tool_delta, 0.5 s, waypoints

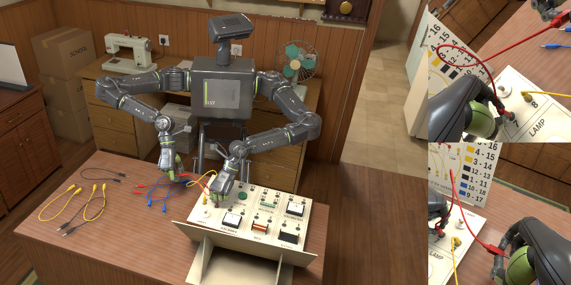R -122 918 1049, 39 92 1, -28 13 -95, 1, tips 18 35 106, 19 57 107, 6 45 62, -10 43 56, -22 42 51. L 24 975 985, -3 100 6, 58 -3 82, 0, tips 15 -36 123, 16 -58 124, 7 -45 63, -10 -43 56, -22 -42 51. Base. Camera 1827, 1 58 82, 100 -1 0

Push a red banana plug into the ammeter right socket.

R500500500500500500499t501511494i502490495m500499501r500499500l501500500 L500500516500500500500t503480492i503518492m500500500r500500500l500500500 B500500500
